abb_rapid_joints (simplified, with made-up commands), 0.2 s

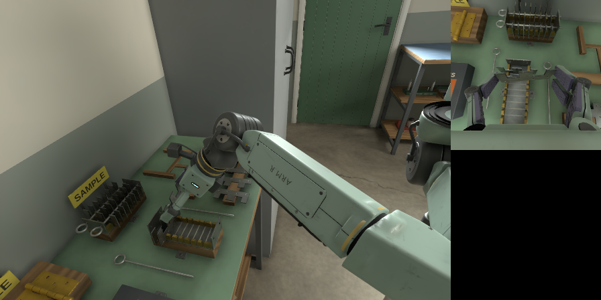R joints -79 99 77 119 105 67 -49, 777 137 965, 65 2 -76, 5 -100 2, 99. Torso joints 618. Base. Camera 517 494 1356, 28 -80 -54, -96 -28 -9
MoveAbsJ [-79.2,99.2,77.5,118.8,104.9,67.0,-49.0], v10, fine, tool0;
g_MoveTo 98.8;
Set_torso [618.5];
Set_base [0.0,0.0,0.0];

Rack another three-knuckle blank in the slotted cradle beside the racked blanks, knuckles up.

MoveAbsJ [-85.7,93.2,78.7,121.5,108.9,58.1,-38.8], v150, fine, tool0;
g_MoveTo 86.9;
Set_base [0.1,0.1,0.0];
